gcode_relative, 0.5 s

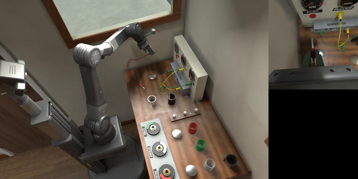R 522 333 1085, 40 -2 -92, -4 -100 0, 12. Camera 296 -598 1940, 3 62 -79, 96 -25 -16

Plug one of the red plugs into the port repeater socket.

G91 G1 X87.3 Y-10.1 Z-70.5 A0.3 B5.8 C-0.1 S0.5
